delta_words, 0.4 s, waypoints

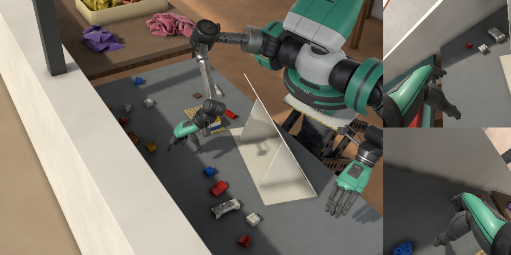R -23 1123 1254, 1 100 2, -99 1 11, 72, tips 15 -12 123, 15 106 124, 6 44 74, -10 41 66, -21 39 59. L 453 1041 943, 0 100 -1, 72 0 70, 96, tips 15 12 123, 21 -106 124, 4 -106 125, -13 -107 122, -28 -104 102. Base. Camera 1189, 0 63 78, 100 0 0

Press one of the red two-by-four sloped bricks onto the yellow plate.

R right 55 up 10 near 102 tipnear 1 ccw 34 close 1t500500500i500500500m500500501r500500499l500500499 L right 0 B500500500
